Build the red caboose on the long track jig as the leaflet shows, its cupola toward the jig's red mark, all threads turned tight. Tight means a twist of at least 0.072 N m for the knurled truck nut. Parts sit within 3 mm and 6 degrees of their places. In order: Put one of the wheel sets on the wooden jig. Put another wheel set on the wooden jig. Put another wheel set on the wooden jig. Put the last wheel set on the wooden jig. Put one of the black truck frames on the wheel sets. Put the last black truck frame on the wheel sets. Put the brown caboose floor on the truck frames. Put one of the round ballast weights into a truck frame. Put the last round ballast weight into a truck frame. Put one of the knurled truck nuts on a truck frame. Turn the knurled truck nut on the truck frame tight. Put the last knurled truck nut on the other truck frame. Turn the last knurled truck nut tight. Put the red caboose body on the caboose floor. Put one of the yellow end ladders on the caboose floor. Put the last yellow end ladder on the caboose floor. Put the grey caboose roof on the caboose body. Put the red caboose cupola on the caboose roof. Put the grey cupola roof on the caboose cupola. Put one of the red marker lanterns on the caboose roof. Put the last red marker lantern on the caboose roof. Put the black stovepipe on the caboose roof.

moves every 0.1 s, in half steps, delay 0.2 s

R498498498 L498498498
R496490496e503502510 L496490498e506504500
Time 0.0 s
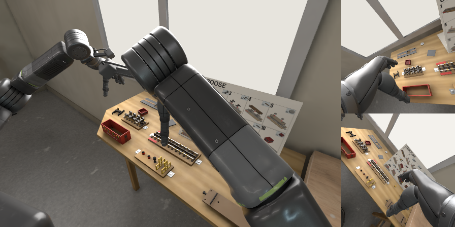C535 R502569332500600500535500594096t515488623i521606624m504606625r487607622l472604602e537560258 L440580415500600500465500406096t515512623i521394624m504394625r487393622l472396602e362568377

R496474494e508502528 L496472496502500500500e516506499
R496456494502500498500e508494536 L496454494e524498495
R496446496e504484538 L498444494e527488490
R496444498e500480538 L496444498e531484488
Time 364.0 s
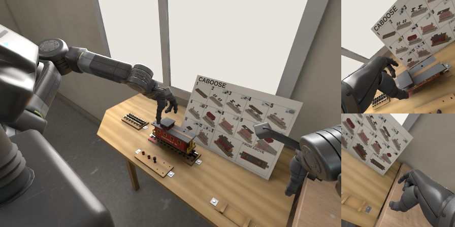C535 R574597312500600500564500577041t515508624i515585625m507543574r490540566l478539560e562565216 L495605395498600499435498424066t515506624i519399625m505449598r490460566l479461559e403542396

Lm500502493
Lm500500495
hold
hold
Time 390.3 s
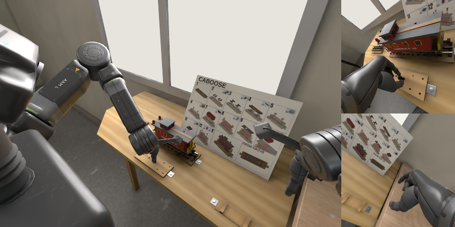C535 R574597312500600500564500577041t515508624i515585625m507543574r490540566l478539560e562564216 L481638368499600500508500400003t515467625i515440626m506456574r490460566l479461559e439545388

Lt501495498i501506498m500500499r500500499
Lt501494497i501507497m500500497r500500497l500500497
Lt501491497i501508497
Lt501491498m500500497r500500497
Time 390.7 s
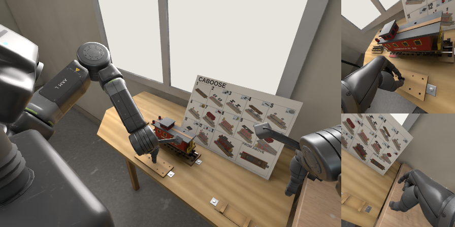C535 R574597312500600500564500577041t515508624i515585625m507543574r490540566l478539560e562564216 L481637368499600501508501400002t515467624i516443626m506456573r490460565l479461559e439545388

Lm500500497r500500497l501499498
Lm500500497l501499498
hold
Li501508498m500500497r500499498l500499498
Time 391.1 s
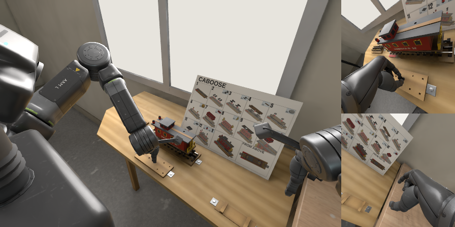C535 R574597312500600500564500577041t515508624i515585625m507543574r490540566l478539560e562564216 L481637368499600501508501400001t515466624i516442626m506456569r490460561l479460555e439545388

hold
hold
hold
L498492500
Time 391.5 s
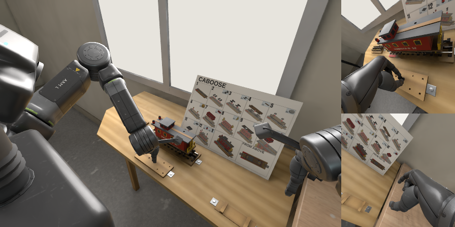C535 R574597312500600500564500577041t515508624i515585625m507543574r490540566l478539560e562564216 L481637368499600501508501400001t515466624i516442626m506456567r490459559l478459553e439545388

L498484500
L498476500
L496470500
L498462500498500498500e484470493
L500452502e478466493
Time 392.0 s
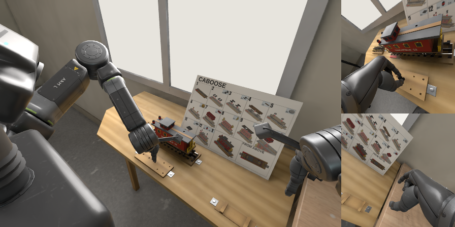C535 R574597312500600500564500577041t515508624i515585625m507543574r490540566l478539560e562564216 L481634368499600501508501400001t515466624i516442626m506456567r490459559l478459553e437542388

L515440509500512500500
L531428520500526500500
L552420533500540498500
L565416540500548496500
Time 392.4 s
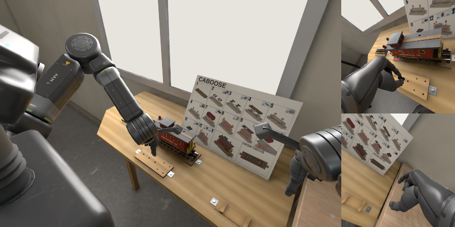C535 R574597312500600500564500577041t515508624i515585625m507543574r490540566l478539560e562565216 L483626369500600500505500400001t515466624i516442626m506456567r490459559l478459553e433537387

L573418546500554496500e454480505
L577422547502558496500e462490506
L577440547502560496500e475504510
L571466544502556498500
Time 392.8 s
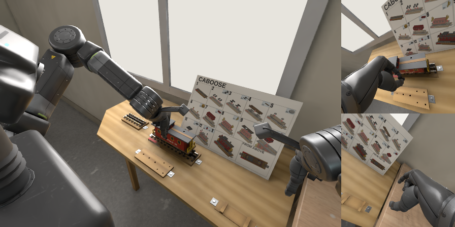C535 R574597312500600500564500577041t515508624i515585625m507543574r490540566l478539560e562564216 L498607377502600499468500405001t515466624i516442626m506456567r490459559l478459553e421531388

L552504535502542498500
L531534520500526498500
L513542509500512498500
L502528502
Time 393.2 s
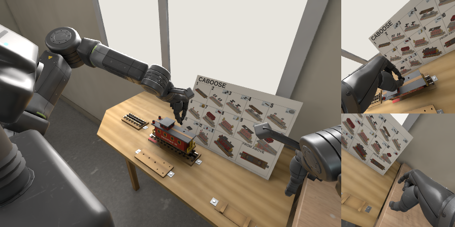C535 R574597312500600500564500577041t515508624i515585625m507543574r490540566l478539560e562565216 L510601385502600500440501420001t515466624i516442626m506456567r490459559l478459553e420534390

L498516498
L496510498
hold
hold
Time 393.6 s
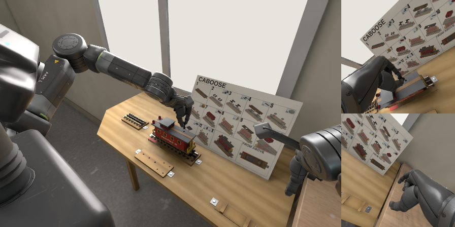C535 R574597312500600500564500577041t515508624i515585625m507543574r490540566l478539560e562565216 L512608386503600499436502423001t515466624i516442626m506456567r490459559l478459553e422539392

hold
hold
hold
L498498498
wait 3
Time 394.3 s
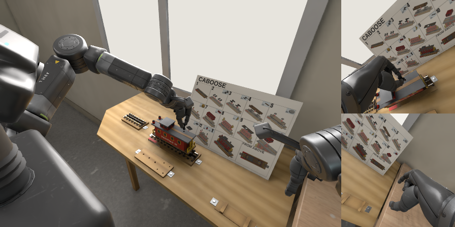C535 R574597312500600500564500577041t515508624i515585625m507543574r490540566l478539560e562565216 L512609386503600499436502423001t515466624i516442626m506456567r490459559l478459553e422539392

L496500500502502496500
L496504498504502494500
L496506498504500496500
L496508500
L498506500
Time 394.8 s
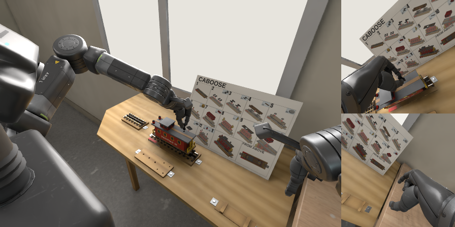C535 R574597312500600500564500577041t515508624i515585625m507543574r490540566l478539560e562565216 L512609386505600501435504424001t515466624i516442626m506456567r490459559l478459553e421540393

L498506500
hold
L496502500
hold
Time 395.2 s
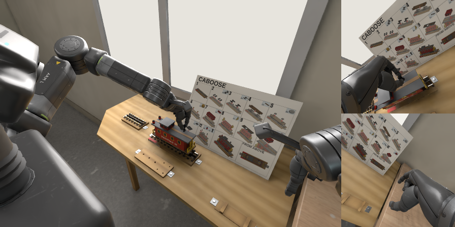C535 R574597312500600500564500577041t515508624i515585625m507543574r490540566l478539560e562565216 L512611386506600501436505424001t515466624i516442626m506456567r490459559l478459553e422540393

hold
hold
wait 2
L498500500
L498502500t500495499i501507498r500499500
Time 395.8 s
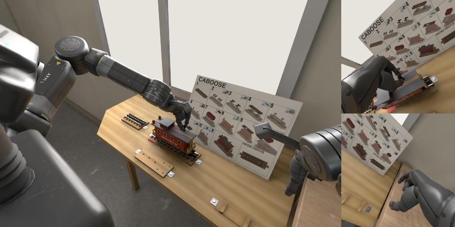C535 R574597312500600500564500577041t515508624i515585625m507543574r490540566l478539560e562565216 L512612386506600501436505424001t515466624i516442626m506456567r490459559l478459553e422541393

Lt500498500i500502500
Lt500501500i500499500r500501500
Li500498500r500501500
Lt500502499i500498499
